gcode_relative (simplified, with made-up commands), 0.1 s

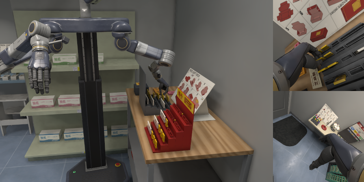R 532 -191 415, 0 0 -100, 100 0 0, 96, tips 15 -12 123, 21 106 124, 4 106 125, -13 107 122, -28 104 102. L -88 566 70, -2 -17 -98, -12 -98 17, 1, tips 15 -39 124, 24 -56 125, 6 -56 125, -10 -40 63, -21 -39 56. Base. Camera 1415 -47 700, -91 24 -35, 25 97 1

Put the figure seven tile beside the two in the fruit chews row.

T2 G91 G1 X0.3 Y1.0 Z9.0 A0.0 B0.0 C-0.5 S0.0
